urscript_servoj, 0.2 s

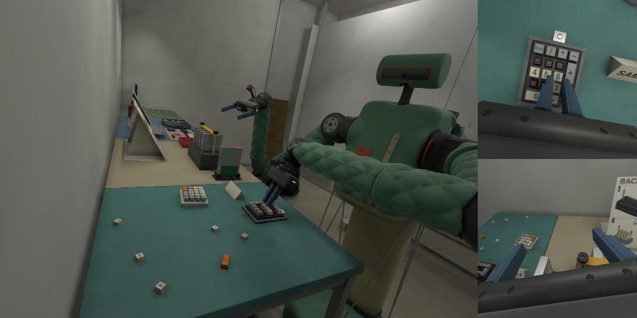R joints 14 40 33 144 -124 91 6, 563 -468 296, 93 13 -35, 18 -98 12, 110. L joints 88 23 -95 127 -120 90 98, 590 -87 44, 42 -5 -91, -12 -99 0, 14. Torso joints 596. Base. Camera 1094 442 391, -54 -80 -28, -84 51 15
servoj([0.2415, 0.6980, 0.5711, 2.5199, -2.1674, 1.5898, 0.1120]) # right
rq_move(0) # right
servoj([1.5331, 0.3976, -1.6646, 2.2120, -2.1004, 1.5663, 1.7129]) # left
rq_move(222) # left
set_torso([0.596])
set_base([0.000, 0.000, 0.0000])

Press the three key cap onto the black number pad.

servoj([0.2418, 0.6981, 0.5696, 2.5180, -2.1682, 1.5891, 0.1116]) # right
servoj([1.5246, 0.3990, -1.6711, 2.2064, -2.1067, 1.5578, 1.7052]) # left
rq_move(230) # left
set_base([0.000, 0.000, 0.0002])
